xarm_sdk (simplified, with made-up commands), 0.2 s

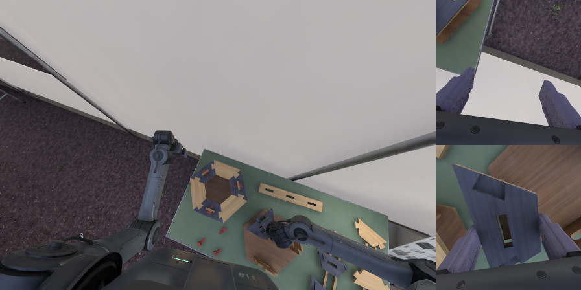R 139 -248 946, -1 0 -100, -71 -71 1, 81. L 410 284 1011, 0 0 -100, 0 100 0, 94. Base. Camera 214 11 1788, 35 7 -93, 19 -98 0
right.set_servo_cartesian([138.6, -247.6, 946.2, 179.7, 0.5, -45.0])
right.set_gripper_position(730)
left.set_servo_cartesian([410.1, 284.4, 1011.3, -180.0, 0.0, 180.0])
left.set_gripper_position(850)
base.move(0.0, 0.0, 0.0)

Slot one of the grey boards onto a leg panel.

right.set_servo_cartesian([138.6, -247.6, 941.2, 179.7, 0.5, -45.1])
right.set_gripper_position(615)
left.set_servo_cartesian([410.2, 284.4, 1011.3, -180.0, 0.0, 180.0])
base.move(-0.1, 0.0, 0.0)
